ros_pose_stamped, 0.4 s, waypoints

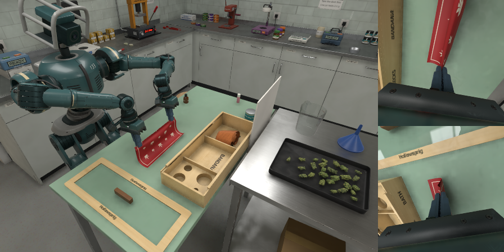R 482 -35 98, 19 1 -98, -98 -3 -19, 2. L 474 210 98, 20 1 -98, -98 -4 -20, 2. Base. Camera 1103 -537 763, -46 66 -59, 82 57 0
right_pose: {position: {x: 0.4820, y: -0.0347, z: 0.0983}, orientation: {x: -0.714, y: 0.693, z: -0.068, w: 0.070}}
right_gripper: {position: 0.0019}
left_pose: {position: {x: 0.4737, y: 0.2103, z: 0.0980}, orientation: {x: -0.718, y: 0.689, z: -0.067, w: 0.074}}
left_gripper: {position: 0.0017}
base: {forward: 0.0000, left: 0.0000, turn_left: 0.000}

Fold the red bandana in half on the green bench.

right_pose: {position: {x: 0.4365, y: -0.0359, z: 0.0572}, orientation: {x: -0.708, y: 0.687, z: -0.113, w: 0.117}}
right_gripper: {position: 0.0042}
left_pose: {position: {x: 0.4293, y: 0.2097, z: 0.0559}, orientation: {x: -0.713, y: 0.682, z: -0.114, w: 0.116}}
left_gripper: {position: 0.0000}
base: {forward: 0.0001, left: 0.0000, turn_left: 0.000}
